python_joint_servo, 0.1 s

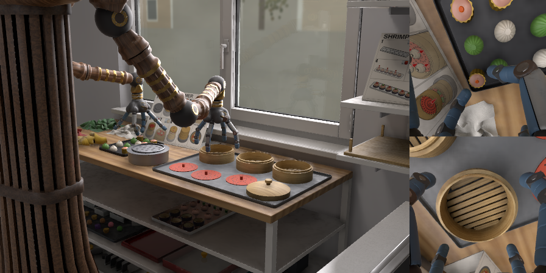R joints 29 33 -44 79 23 -103 -83, 737 -255 84, 0 0 -100, -15 99 0, 186, tips 0 -103 178, 102 0 179, 0 102 179, -102 0 179. L joints 36 61 -87 61 65 -76 45, 804 274 63, 1 -4 -100, -95 -31 1, 47, tips 0 36 179, 145 0 158, 0 -31 178, -145 0 158. Torso joints 491. Base. Camera -1127 -1369 670, 82 52 -25, 53 -85 0
right.servo_j([0.512, 0.583, -0.769, 1.385, 0.404, -1.801, -1.456])
right.gripper.move(0.186)
right.move_thumb(0.000, -0.103, 0.178)
right.move_index(0.102, 0.000, 0.179)
right.move_middle(0.000, 0.102, 0.179)
right.move_ring(-0.102, 0.000, 0.179)
left.servo_j([0.624, 1.064, -1.527, 1.060, 1.136, -1.335, 0.778])
left.gripper.move(0.047)
left.move_thumb(0.000, 0.036, 0.179)
left.move_index(0.145, 0.000, 0.158)
left.move_middle(0.000, -0.031, 0.178)
left.move_ring(-0.145, 0.000, 0.158)
torso.move(0.491)
base.move(0.000, 0.000, 0.000)

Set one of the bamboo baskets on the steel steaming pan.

right.servo_j([0.513, 0.582, -0.769, 1.387, 0.404, -1.802, -1.456])
right.move_index(0.103, 0.000, 0.178)
right.move_middle(0.000, 0.103, 0.178)
right.move_ring(-0.103, 0.000, 0.178)
left.servo_j([0.619, 1.065, -1.521, 1.039, 1.133, -1.326, 0.767])
left.gripper.move(0.045)
left.move_thumb(0.000, 0.033, 0.178)
left.move_index(0.144, 0.000, 0.159)
left.move_ring(-0.144, 0.000, 0.159)
